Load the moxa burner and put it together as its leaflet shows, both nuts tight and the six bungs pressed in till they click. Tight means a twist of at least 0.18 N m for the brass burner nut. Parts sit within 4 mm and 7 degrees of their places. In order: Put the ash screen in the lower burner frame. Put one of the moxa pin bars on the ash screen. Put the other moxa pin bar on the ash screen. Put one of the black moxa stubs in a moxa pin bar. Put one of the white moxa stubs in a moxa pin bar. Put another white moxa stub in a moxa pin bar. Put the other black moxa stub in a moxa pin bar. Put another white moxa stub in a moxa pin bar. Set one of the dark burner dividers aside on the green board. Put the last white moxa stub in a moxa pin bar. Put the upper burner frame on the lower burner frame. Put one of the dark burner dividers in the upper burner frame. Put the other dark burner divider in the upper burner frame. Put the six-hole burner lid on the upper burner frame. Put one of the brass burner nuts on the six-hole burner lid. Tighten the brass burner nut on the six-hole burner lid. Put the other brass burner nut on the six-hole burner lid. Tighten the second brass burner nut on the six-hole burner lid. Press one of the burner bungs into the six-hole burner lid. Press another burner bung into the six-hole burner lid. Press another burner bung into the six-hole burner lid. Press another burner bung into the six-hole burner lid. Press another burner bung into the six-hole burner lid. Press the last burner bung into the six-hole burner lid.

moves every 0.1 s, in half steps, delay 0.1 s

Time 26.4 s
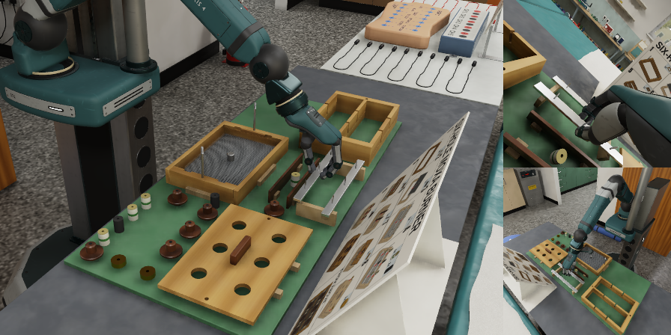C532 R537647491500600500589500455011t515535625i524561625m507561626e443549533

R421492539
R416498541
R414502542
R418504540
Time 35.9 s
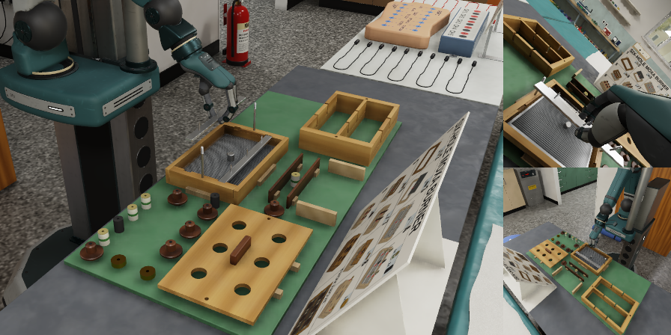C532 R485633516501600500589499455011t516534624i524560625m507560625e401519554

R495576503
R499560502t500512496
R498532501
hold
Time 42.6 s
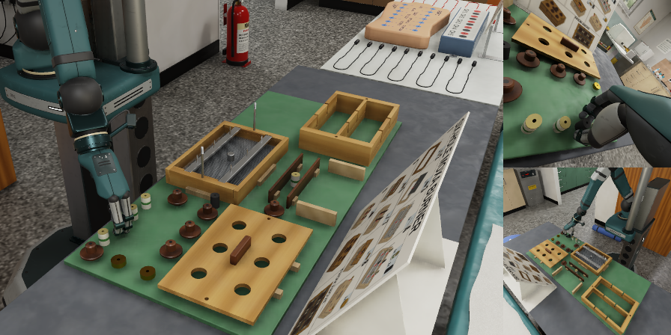C532 R444657454500600500546500411019t515530625i524564626m506563626e405531521

Rt500505500i500494500m500494500
Rt500501499i500497499m500499499
Rt501505498i499496498m500498498
R501496502t501508497i499496498m500497498
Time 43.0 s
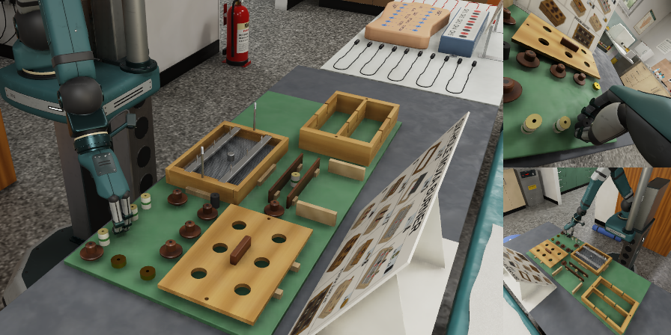C532 R444657454500600500546500411011t515532625i524559626m506559626e405531521

R501476504
R504452507500498500500
R512432522500496500500
R522424538500492500500
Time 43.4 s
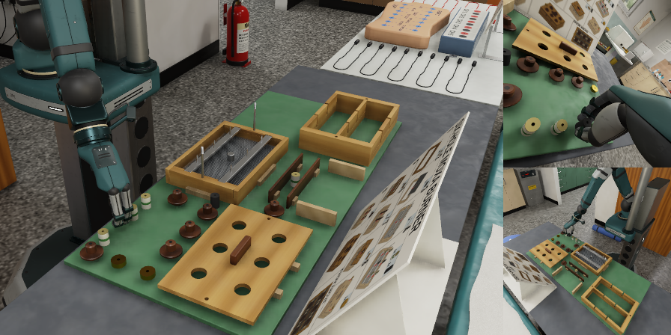C532 R444652455500600500547500412010t515534624i524558625m506559625e403528524

R536432557500486500500
R546448573500482500500
R553466581502478501500
R556480587502476501500
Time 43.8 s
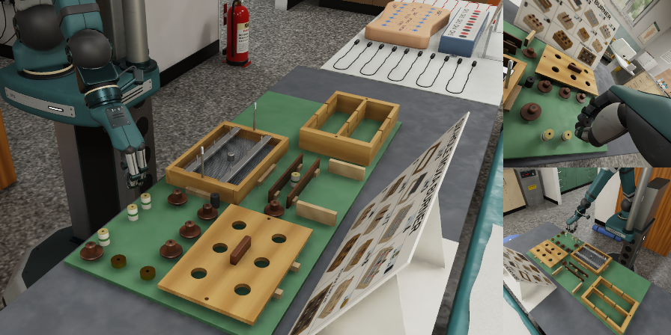C532 R451638466500600499555499416010t515534624i524558625m507559625e399521539

R559492588502476499500
R560498592502476499500
R560500594502474499500
R560502594500474500500
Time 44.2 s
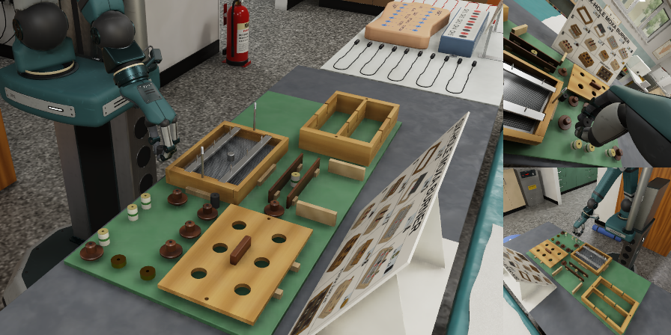C532 R462635484500600500569500428010t516534624i524558625m507559625e398519547

R562504593499472498500
R560506594501474498500
R558510592502474499500
R557516588502474499500
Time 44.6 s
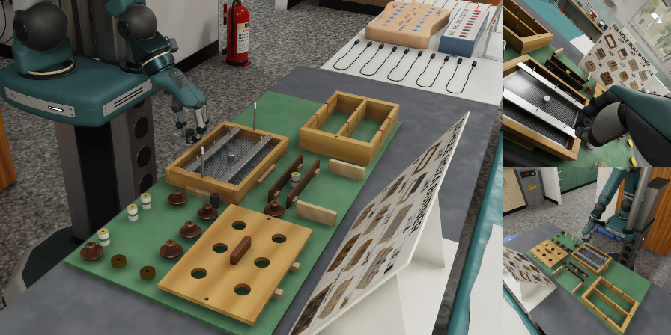C532 R474635503500600499582500443010t516534624i524558625m507559625e399519551

R545526569502480499500
R529530546502488499500
R515520525
R507508513
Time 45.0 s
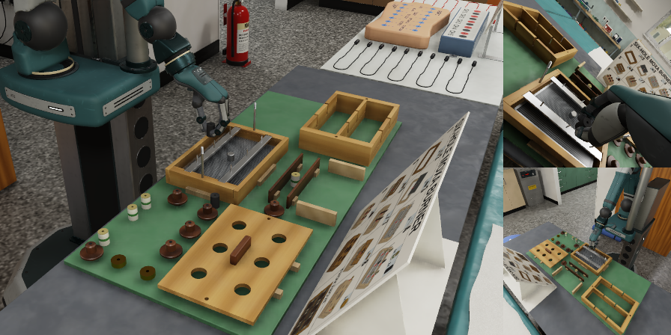C532 R482640516499600500589500455010t516534624i524558625m507559625e405520551

hold
hold
R501504504499500496500
R501506504498500492500
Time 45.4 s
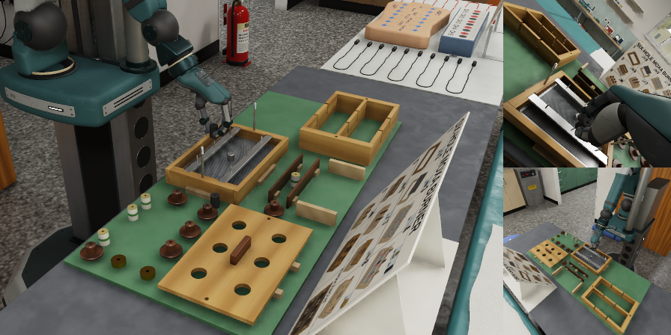C532 R483641517500600500590500456010t516534624i524558625m507559625e406520551

R502510501
R500516500
R500518500t499506499
R500516500
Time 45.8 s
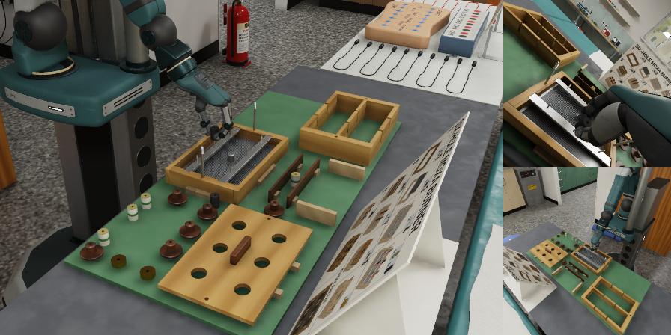C532 R484644518503600499589497455010t516534624i524558625m507559625e408521550

hold
R500504500
hold
hold
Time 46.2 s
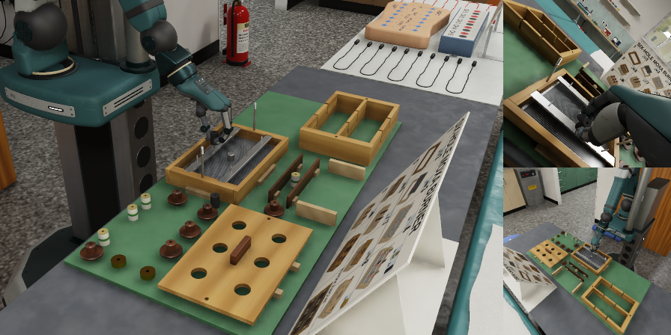C532 R484646518503600499589497455010t515534625i524558625m507559625e410522550

R500508500
R498516501
R498514501
R500508500t501505498i499497499m500498499
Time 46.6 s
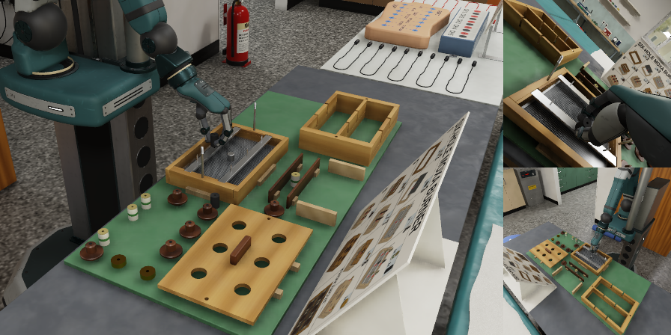C532 R484648518503600499589497455010t515534625i524558625m507559625e411522549

Rt500502500i500499500m500499500
Rt500499500i500501500m500501500
Rt500497500i500503500m500503500
Rt500495500i500505500m500505500
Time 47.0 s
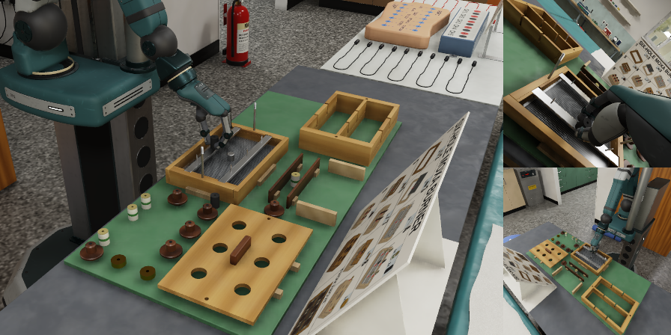C532 R484649518503600499589497455011t515533625i524559626m507559625e412523548

Rt500493500i500508500m500508500
Rt500496500i500506500m500505500
hold
Rt501500500
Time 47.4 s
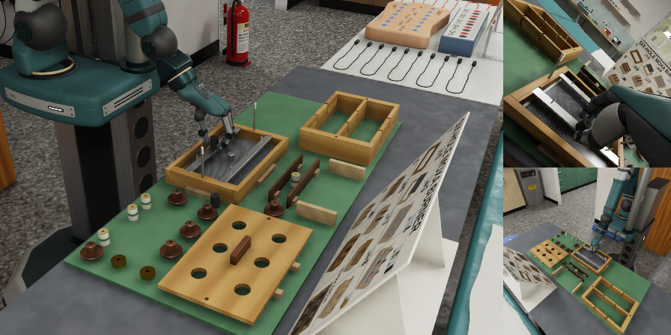C532 R484649518503600499589497455025t514527625i524566625m507566625e412523548

hold
R500496500
R498472499500500500500
R495448495500502500500t500499500i500501500m500501500
R484436479500506500500
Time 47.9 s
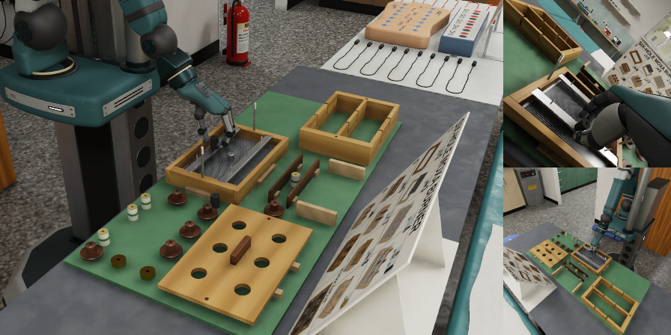C532 R484646518503600499589497455025t515527625i524567625m507567625e410522549

R474438457501512502500
R458458435501520502500
R444482415501526502500
R439496404501528502500
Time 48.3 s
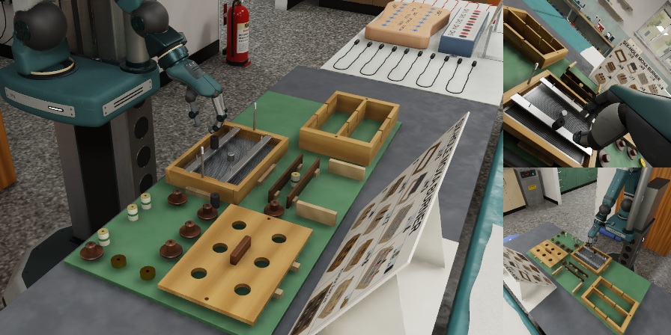C532 R478634510503600499585497447027t515526625i524568625m507568625e399518553

R436500401501528502500
R435502401501528502500
R434504400501528502500
R434512400501528502500
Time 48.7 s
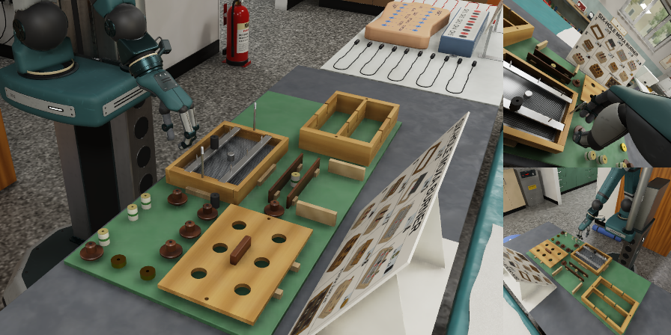C532 R466634490501600500572499431027t515526625i524568625m507568625e397518550

R435520401499526502500
R439538411499524502500
R447554423498520501500
R462560450498512501500
